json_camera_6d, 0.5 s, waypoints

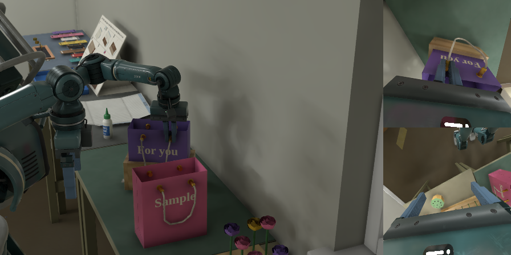R -245 105 1313, 0 91 41, -8 -41 91, 110. L -66 32 1979, 2 86 51, -99 -4 11, 10. Base. Camera 1884, 0 -91 -40
{"right": {"position": [-0.245, 0.105, 1.313], "rotation": [-0.996, 0.038, -0.076, -0.085, -0.406, 0.910], "gripper": 0.110}, "left": {"position": [-0.066, 0.032, 1.979], "rotation": [-0.117, 0.510, -0.852, -0.993, -0.041, 0.112], "gripper": 0.010}, "base": [0.000, 0.000, 0.000]}

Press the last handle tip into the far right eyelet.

{"right": {"position": [-0.244, 0.103, 1.315], "rotation": [-0.996, 0.037, -0.076, -0.085, -0.403, 0.911], "gripper": 0.110}, "left": {"position": [-0.064, 0.028, 1.988], "rotation": [-0.104, 0.543, -0.833, -0.994, -0.036, 0.100], "gripper": 0.000}, "base": [0.000, 0.000, 0.001]}
